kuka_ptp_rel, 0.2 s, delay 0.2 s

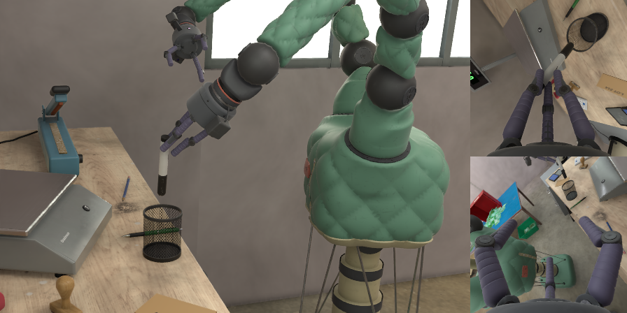R joints 3 23 20 86 47 75 56, 510 -22 1205, -17 91 -38, 98 18 -1, 102. L joints 40 4 19 96 44 33 10, 529 471 1133, 65 -21 -73, -75 -6 -65, 19. Torso joints 308. Camera 445 1702 1516, -3 -95 -31, -100 2 5

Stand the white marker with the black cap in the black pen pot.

L: PTP_REL {A1 -0.05, A2 -0.03, A3 0.06, A4 0.07, A5 -0.05, A6 -0.11, A7 -0.25}
L: GRIP(0.0)
